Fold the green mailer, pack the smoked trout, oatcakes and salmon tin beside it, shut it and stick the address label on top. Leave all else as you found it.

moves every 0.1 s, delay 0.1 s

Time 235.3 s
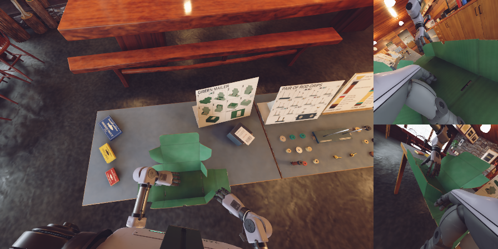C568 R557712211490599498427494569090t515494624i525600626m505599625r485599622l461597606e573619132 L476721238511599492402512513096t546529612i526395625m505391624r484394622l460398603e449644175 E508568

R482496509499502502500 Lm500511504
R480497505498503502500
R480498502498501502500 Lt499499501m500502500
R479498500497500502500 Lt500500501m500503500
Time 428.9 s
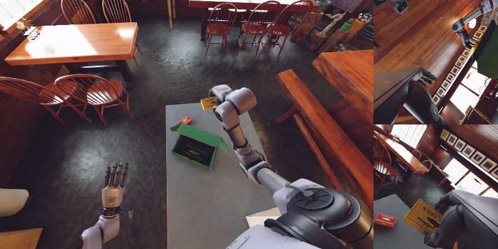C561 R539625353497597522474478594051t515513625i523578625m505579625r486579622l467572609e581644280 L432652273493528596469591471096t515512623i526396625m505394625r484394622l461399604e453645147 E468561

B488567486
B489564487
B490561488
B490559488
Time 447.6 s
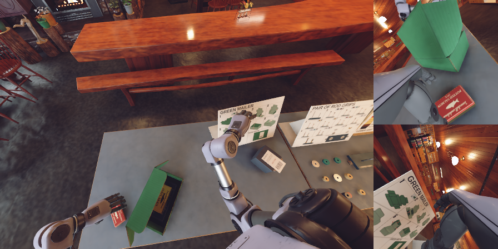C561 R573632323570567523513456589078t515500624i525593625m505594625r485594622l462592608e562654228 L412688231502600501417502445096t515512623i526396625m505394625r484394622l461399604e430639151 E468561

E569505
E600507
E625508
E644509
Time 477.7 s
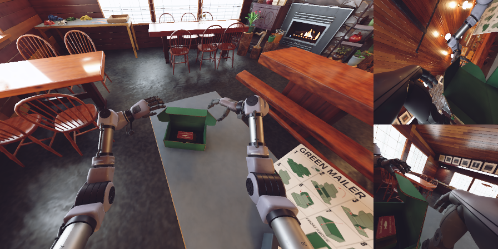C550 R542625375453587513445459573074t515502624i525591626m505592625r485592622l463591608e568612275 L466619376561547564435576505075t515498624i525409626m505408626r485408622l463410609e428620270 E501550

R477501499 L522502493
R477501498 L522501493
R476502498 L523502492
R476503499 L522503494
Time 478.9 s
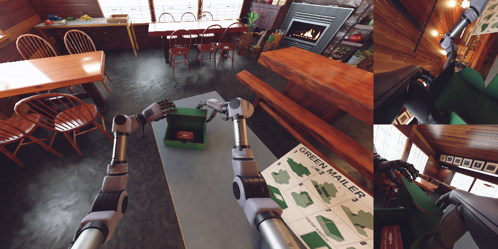C550 R527626374453587513445460573076t515501624i525591626m505592625r485592622l463591608e557615274 L480620371560548564435576505075t515498625i525409626m505408626r485408622l463410609e438628265 E501550

hold
hold
R499500498502498499500 L501509499502503502500
R499500495504497498500 L502518498504506503500
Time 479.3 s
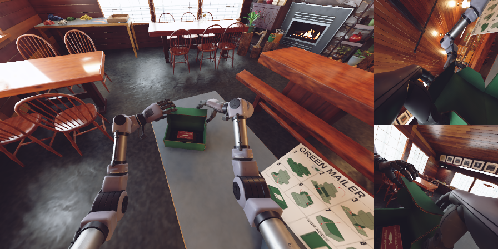C550 R527626374453587514445459573075t515502624i525591626m505592625r485592622l463591608e557615274 L480621371560548564435575506075t515498624i525409626m505408626r485408622l463410609e438628265 E501550

R498501493506497497500 L502521497505506503500
R497503491508498497500 L501521495507505503500
R497505488511498497500 L501520492510504503500t501499500
R498507485513499498500 L500518488513503501500
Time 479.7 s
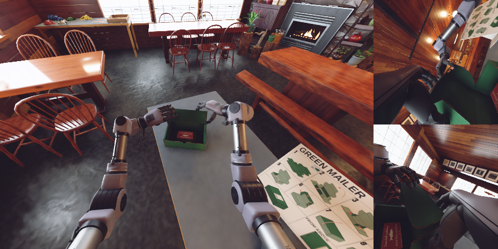C550 R526627371457588522440454566075t515501624i525591625m505592625r485592622l463591608e556620271 L481629369564544563432571518075t516498624i525407625m505408626r485408622l463410609e437627266 E501550

R498509483515499498500t501504500 L499516486514502499500i500502500
R498511482516499498500 L499517486515501499500
R498511483515499499500 L499517487515501499500i500503500
R498512485514499499500 L499517488515501500500i500504500
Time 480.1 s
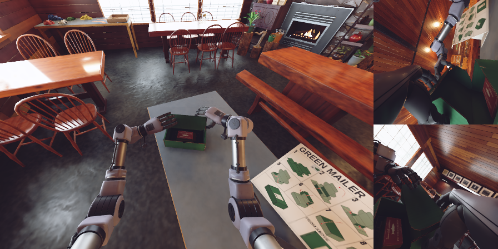C550 R526631365459582540437443553075t516502624i525592625m505592625r485592622l463591608e554632261 L480635364565530570433566535076t515498624i525406625m505408626r485408622l463410609e435631262 E501550

R499510488510497497500t500503501 L499514490514500504500
R500507491504494495500 L499510492512498508500
R501503496500493493500 L499505495510497511500t500499500i500504501
R501501498497493492500 L499502496508496513500
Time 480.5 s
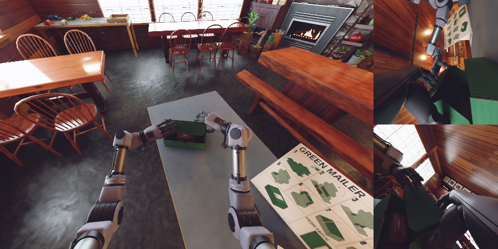C550 R525634360461579548431441542075t515502625i525592625m505592625r485592622l463591608e554639254 L480639360563520575428552546077t516499624i525407625m505408626r485408622l463410609e434635257 E501550

R501501498495493491500 L499501496507496514500t499498500i500505501
R501501498495493491500t499500500 L499501495507495513500
R500501498495493491500t499498499 L499501495508495513500t499500500
R500502498494494491500i500498500 L500503495508495513500
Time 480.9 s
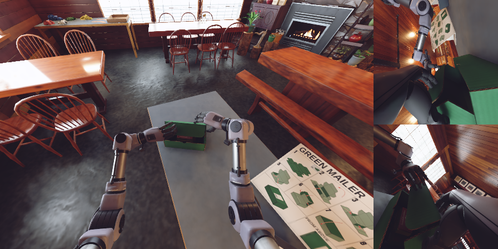C550 R526635359467586539420453537073t515504625i525593625m505592625r485592622l463591608e555634259 L479640358553523581417532545075t515498624i525408625m505408626r485408622l463410609e435640252 E501550

R500503497493494490500 L500505494508494513500
R500504495493493489500t500499500 L499508493508494512500
R499508492493493489500i500497500 L500512491510495511500
R498512490493494490500 L500516490510496509500
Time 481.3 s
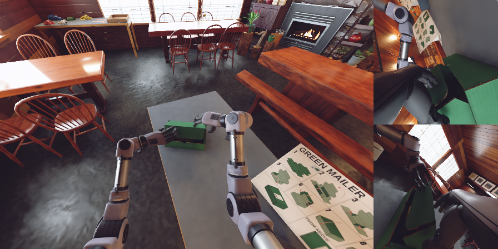C550 R526636357476593529412467533075t515502624i525593625m505592625r485592622l463591608e553629264 L478642356544522587410512542075t515498624i525408626m505408626r485408622l463410609e438645246 E501550

R498514490494496490500 L499518490509497507500
R498516490494497490500i500496501 L499517490507498505500m500501499
R497518491493498490500 L496508491505499503500
R497520491493499489500 L494498491502499502500i500499500
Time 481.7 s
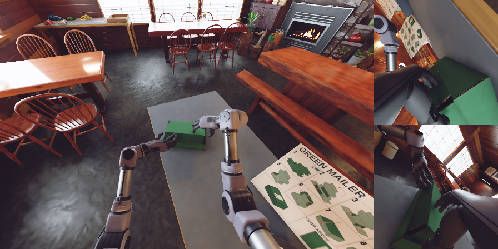C550 R526642353490598518406485530075t515502624i525593625m505592625r485592622l463591608e548626265 L478649351537514592408496538073t515498624i524411626m505408625r485408622l463410609e441650238 E501550

R497521492494500490500i500495501 L491493487i500497499
R498518495495501491500 L490489485499500499500
R499515498496501493500 L491490485
R498513498497502494500 L492491485499501499500i500499500
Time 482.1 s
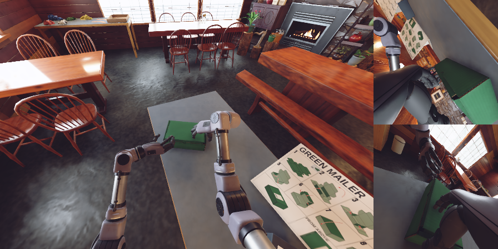C550 R525651350503600509405500531074t515502624i524590626m505592625r485592622l463591608e543625265 L474646346536514592407495537074t515498624i525409625m505409625r485408622l463410609e437651233 E501550

R499508498498501496500i500498500 L495495490
Ri500499500
R501500500500500499500
hold
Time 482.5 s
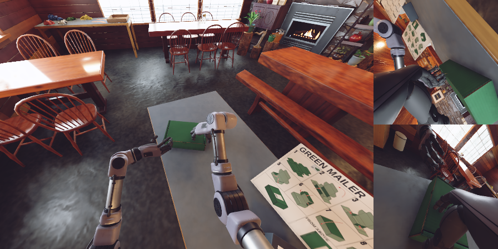C550 R525653349507600506405505532073t515502624i524590626m505592625r485592622l463591608e541625265 L472644342537514592408496538075t515498624i525408625m505409625r485408622l463410609e433652230 E501550

R500501500i500500499
R500499500t500502500m500498500r500498500l501494501 L501500499499500499500t500497500i500503500m500502500r500501500l500502501
R500491500t500505500i500497500m500495500r500495500l502491501 L505502494493501495500t500494500i499507500m500506500r500504500l501505501
R500481501t500509500i499494500m500492500r501491500l502489501 L509504489488502491500t500490500i499510500m500509500r501508500l502508501
R498474505502501503500t500511500i499491500m500490500r501490500l502490500 L510504488486502489500t500489500i499511500m500511500r501510500l502509500
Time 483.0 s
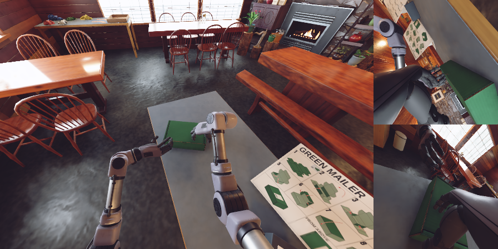C550 R525652349508599506406505532071t515504624i524589625m505590626r485590622l464586609e540624265 L473644341538517591408501539070t515496624i524411625m505411625r485409622l463412609e434652230 E501550

R497473508503502506500t500511500i499490500m500489500r501489500l502490500 L511504488485503489500t500488500i499511500m500511500r501511500l502510500
R498483506502502505500t500511500i499489500m500489500r501489500l501495500 L511504487485503488500t500489500i499511500m500511500r501511500l502510500
R500494502t500510500i499489500r501490500l501495500 L511504487485503488500t500491500i500505500m500504500r501511500l501504500
Rt500503500i500495500m500495500r500495500 L511504487485503489500t500498500i500504500m500504500r500505500l501503500
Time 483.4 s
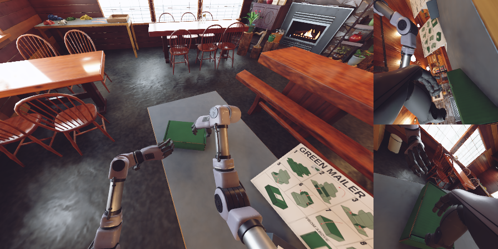C550 R524642352502600509406499535046t515516624i523578625m505577626r487577622l466574609e541622267 L478646335546529584412525539043t515482624i523425625m505424625r486422622l466424610e434653227 E501550

Rt500503500i500496500m500496500r500497500 L511505488485503489500t500498500i500502500m500503500r500504500l500502500
Rm500498500 L511505488486503489500t500498500m500501500
Rt501511498i499494499m500497499 L510504488486503489500t501486497i499507498m500503499
Rt500502500i500499500m500499500 L510504487485503489500t500499500i500501500m500501500
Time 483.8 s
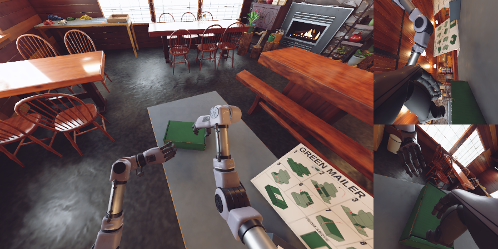C550 R524642352502600509406499535034t515522624i523571625m505571626r487571622l467571609e542622267 L483649330555539574419548534035t515478624i523429625m505428625r487429622l467428610e435654225 E501550

Ri500501500 L511505487485503488500t501494499i500503500m500502500
L511505488486503488500t500506501i500497501m500500501
L510505488485503489500
L510505488485503489500
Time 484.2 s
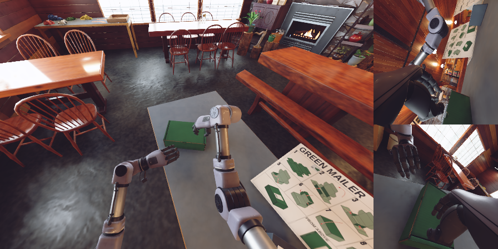C550 R524642352502600509406499535031t515524624i523570625m505570625r487571622l467571609e542622267 L488651324565543562431568525027t515472623i522432625m505430625r487429622l467428610e436655222 E501550

L511505488486502489500
L511505488485502489500
L510505489486503489500
L506504493492502493500
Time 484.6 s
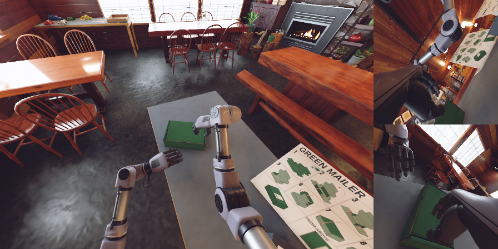C550 R524642352502600509406499535031t515524624i523570625m505570625r487571622l467571609e542622267 L493653318575545549444583509032t515476624i523430625m505429625r487429622l467428610e439656219 E501550

hold
hold
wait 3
R500499500
hold
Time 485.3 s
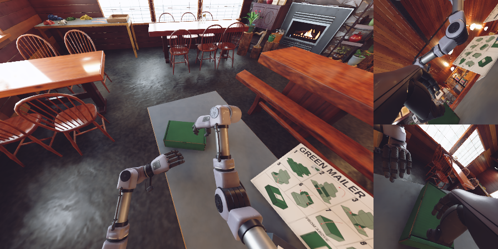C550 R524642352502600509406499535031t515524624i523570625m505570625r487571622l467571609e542622267 L495654316578543545450586504032t515477624i523430625m505429625r487429622l467428610e440656218 E501550

L501500500
hold
hold
hold
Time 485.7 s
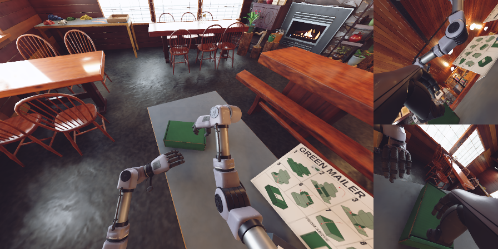C550 R524642352502600509406499535031t515524624i523570625m505570625r487571622l467571609e542622268 L495654316578543545450586504032t515477624i523430625m505429625r487429622l467428610e440656218 E501550

B496498498
B488494495
B479491491
R502501497500500500500 B470487488
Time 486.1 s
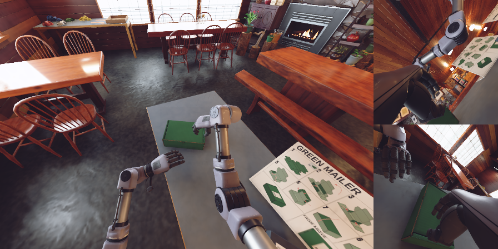C550 R524641352502600509406499535031t515524624i523570625m505570626r487571622l467571609e541622268 L495654316578543545450586505032t515477624i523430625m505429625r487429622l467428610e439656218 E501550

B463484485
B456481482
R501501499 B450479479
B444476477
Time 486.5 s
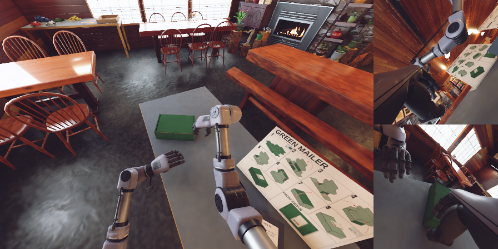C550 R524641352502600510406498535031t515524624i523570625m505570625r487571622l467571609e540622270 L495654316578543545450586505032t515477624i523430625m505429625r487429622l467428610e439656220 E501550

B442475477
B439474475
B438474475
B438474475
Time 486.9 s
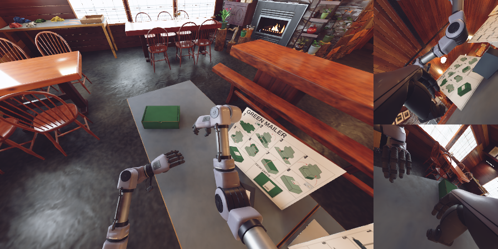C550 R524642352502600509406499535031t515524624i523570625m505570625r487571622l467571609e539622271 L495654316578543545450586504032t515477624i523430625m505429625r487429622l467428610e438656220 E501550

B437474474
B440474475
B444476477
B448478479
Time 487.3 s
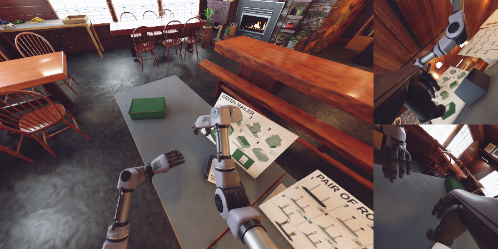C550 R524642351502600509406499535031t515524624i523570625m505570625r487571622l467571609e539622271 L495654315578543545450586504032t515477624i523430625m505429625r487429622l467428610e438656220 E501550

B454480481
B461483484
B468486487
B476490490
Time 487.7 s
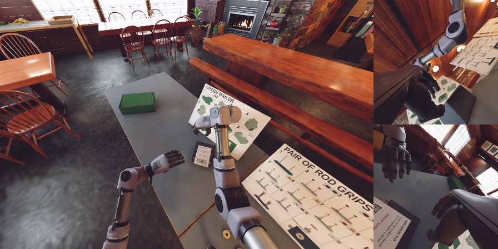C550 R524642351502600509406499535031t515524624i523570625m505570625r487571622l467571609e540622270 L495654315578543545450586504032t515477624i523430625m505429625r487429622l467428610e439656219 E501550

B485494494
B493497497
hold
hold
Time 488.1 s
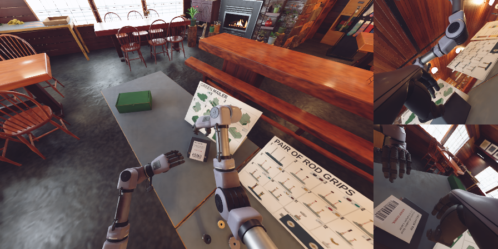C550 R524642352502600509406498535031t515524624i523570625m505570625r487571622l467571609e542622268 L495654316578543545450586504032t515477624i523430625m505429625r487429622l467428610e440656218 E501550

hold
hold
hold
hold
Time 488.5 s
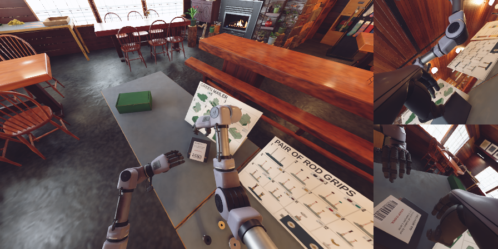C550 R524642352502600509406499535031t515524624i523570625m505570625r487571622l467571609e542622268 L495654316578543545450586504032t515477624i523430625m505429625r487429622l467428610e440656218 E501550

hold
L515504499497502497500
L530509499495504493500
L533510499495504492500
L528508500495504494500
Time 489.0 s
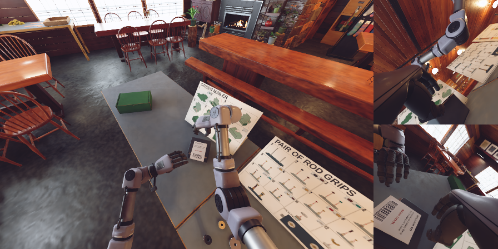C550 R524642352502600509406499535031t515524624i523570625m505570625r487571622l467571609e542622268 L501656315581541541454589502032t515477624i523430625m505429625r487429622l467428610e446656219 E501550

L519505503497503496500
L513502507
L510501510
L510500512
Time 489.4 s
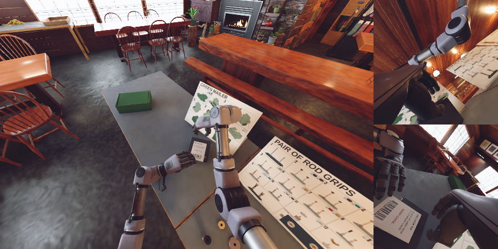C550 R524642352502600509406499535031t515524624i523570625m505570625r487571622l467571609e542622267 L511658316586537536460592500032t515477624i523430625m505429625r487429622l467428610e453655222 E501550

L510500512
L509500511
L506500507
L502500503499500500500
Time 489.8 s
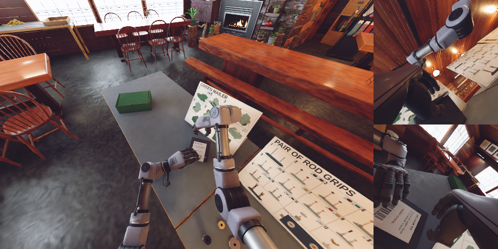C550 R524642352502600509406499535031t515524624i523570625m505570625r487571622l467571609e542622267 L515658321586537536460592500032t515477624i523430625m505429625r487429622l467428610e457653228 E501550

L500500500
hold
Lt500500501i500501500m500502500r500503500l500501500
Lt500496500i500504500m500505500r501506500l501504500
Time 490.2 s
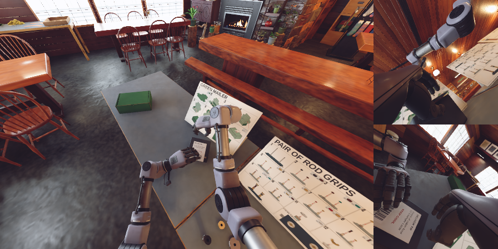C550 R524642352502600509406499535031t515524624i523570625m505570625r487571622l467571609e542622267 L516658322586537536460592500032t515477624i523430625m505429625r487429622l467428610e457653228 E501550

Lt500496500m500505500
Lt500495500i500504500m500505500r501506500l501505500
Lt500496500i500504500m500505500r501506500l501506499
Li500504500m500505500r501506500l501506499
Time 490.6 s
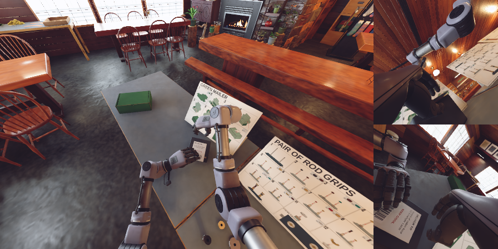C550 R524642352502600509406499535031t515524624i523570625m505570625r487571622l467571609e542622267 L516658322586537536460592500024t515473624i522434625m505434625r488435622l468432610e457653228 E501550

Lt500496500i500504500m500505500r501506499l501506500
Lt500496500i500504500m500505500r501506499l501504500
Lt500496500i500504500m500505500r501506500l501504500
Lt500496500i500504500m500505500l501505500
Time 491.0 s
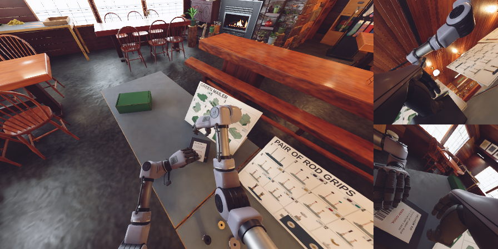C550 R524642352502600509406499535031t515524624i523570625m505570625r487571622l467571609e542622267 L516658322586537536460592500014t515469624i522438625m505440625r488443621l469439609e457653228 E501550

Lt500496500i500504500m500505500r500505500
Lt500496500i500504500m500505500l501505500
Lt500496500i500505500m500505500l501505500
Lt500496500i500505500m500501500
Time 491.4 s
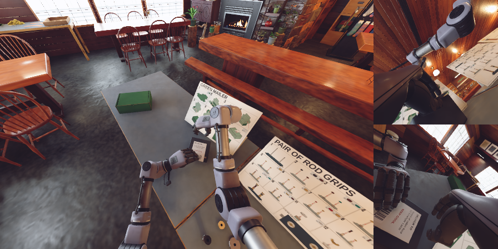C550 R524642352502600509406499535031t515524624i523570625m505570625r487571622l467571609e542622267 L516658322586537536460592500004t515464624i521443625m505446626r489449622l470444609e457653228 E501550

Lt500495500i500505500
Lt500497500i500500499
L500499500t501486494i499508496m500507497r500503500l501503500
L498493498t503472486i499516492m500511495r500504500l501504500
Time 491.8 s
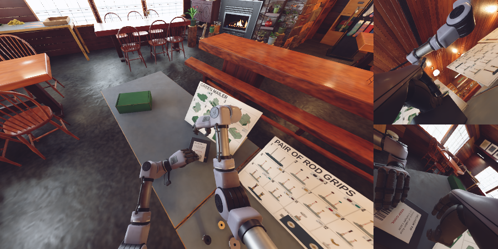C550 R524642352502600509406499535031t515524624i523570625m505570625r487571622l467571609e542622267 L516658322586537536460592500000t515461625i521446626m505447626r489449621l471448609e457653228 E501550

L496485495t505463478i498523489m500514493
L493483492
L493483491t506467481i498522489m500513493r500506497
L494482492t506468481m500514492
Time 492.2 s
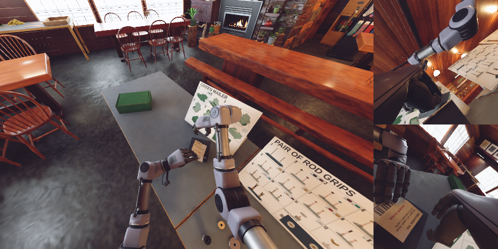C550 R524642352502600509406498535031t515524624i523570625m505570625r487571622l467571609e542622267 L514653320586537536460592499000t515456622i521447625m505448626r489452622l472452609e457654226 E501550

L494483493i498523488
L494483493
L494481492
L493475491
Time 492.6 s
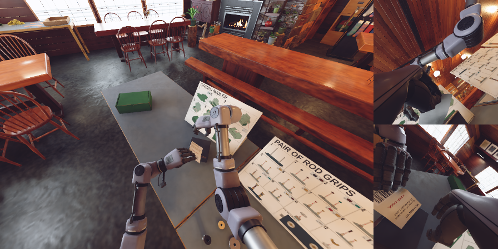C550 R524642352502600509406499535031t515524624i523570625m505570625r487571622l467571609e542622267 L511645317586537536460592499000t515456623i521447625m505449626r489454621l472452609e456655222 E501550

L493470491
L493468492
L493470492
L496481495
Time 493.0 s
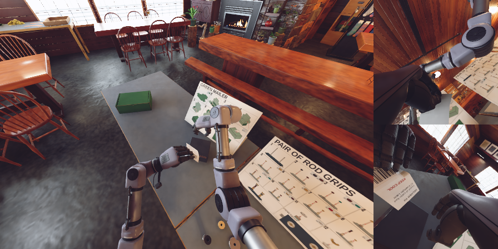C550 R524642352502600509406498535031t515524624i523570625m505570625r487571622l467571609e542622268 L508633313586537536460592499000t515456623i521447625m505449626r489454621l472452609e455656220 E501550

L499494498
hold
hold
hold
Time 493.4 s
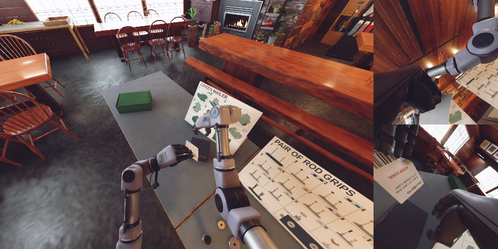C550 R524642352502600509406499535031t515524624i523570625m505570625r487571622l467571609e542622267 L507628312586537536460592499000t515456623i521447625m505449626r489454621l472452609e454656220 E501550

hold
hold
L499500501
hold
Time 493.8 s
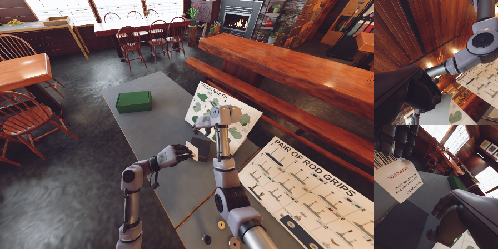C550 R524642352502600509406499535031t515524624i523570625m505570625r487571622l467571609e542622267 L507628312586537536460592500000t515456623i521447625m505449626r489454621l472452609e454656220 E501550

hold
hold
R495495500501501506500 L492499515496495496500
R489491500501502513500 L483497530492491491500t507469482m500514491
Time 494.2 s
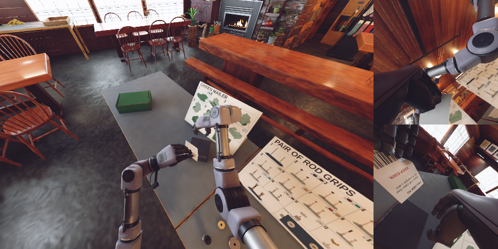C550 R524642352502600509406499535031t515524624i523570625m505570625r487571622l467571609e542622267 L507628312586537536460592499000t515456623i521447625m505449626r489454621l472452609e454656220 E501550

R487489500501503515500 L480497534491490489500
R488490500502503514500 L483499532491490490500
R493495499501502509500 L485501530491489490500
L486501528490489489500
